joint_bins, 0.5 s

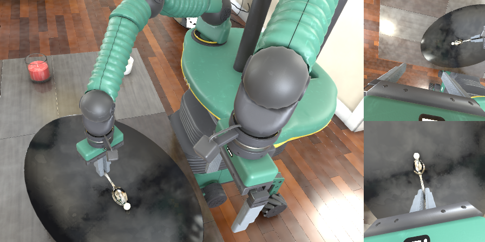R joints -22 68 37 64 -43 63 125, 496 151 79, 2 -6 -100, 90 44 -1, 9. L joints 23 1 -22 111 1 68 -46, 304 442 342, 0 0 -100, 0 -100 0, 110. Torso joints 320. Camera 516 661 797, -30 -64 -71, -94 31 12

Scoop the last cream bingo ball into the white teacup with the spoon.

114 133 127 116 130 133 133 2 128 128 128 128 128 128 128 255 128
